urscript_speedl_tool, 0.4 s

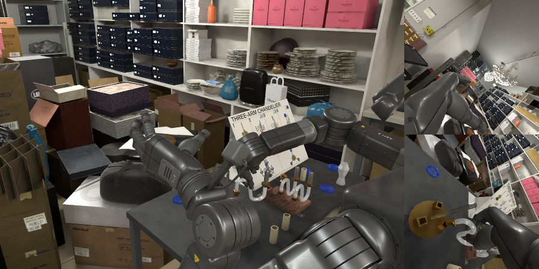R 163 515 879, 35 93 14, -28 -4 96, 3, tips 15 38 124, 24 58 125, 6 55 126, -10 42 56, -22 42 51. L -49 192 534, 6 -16 99, 96 26 -2, 96, tips 15 12 123, 21 -106 124, 4 -106 125, -13 -107 122, -28 -104 102. Base. Camera 666, 0 36 93, 100 -1 0

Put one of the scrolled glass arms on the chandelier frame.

speedl(in_tool([0.003, 0.000, 0.004, -0.02, -0.02, -0.03]), a=5) # right
rq_move(255) # right
set_thumb([0.000, 0.000, 0.000]) # right
set_index([0.000, 0.000, 0.000]) # right
set_middle([0.000, 0.000, 0.000]) # right
set_ring([0.000, 0.000, 0.000]) # right
set_little([0.000, 0.000, 0.000]) # right
speedl(in_tool([0.000, 0.000, 0.000, 0.00, 0.00, 0.00]), a=5) # left
rq_move(0) # left
set_thumb([0.000, 0.000, 0.000]) # left
set_index([0.000, 0.000, 0.000]) # left
set_middle([0.000, 0.000, 0.000]) # left
set_ring([0.000, 0.000, 0.000]) # left
set_little([0.000, 0.000, 0.000]) # left
set_base([0.000, 0.000, 0.000])
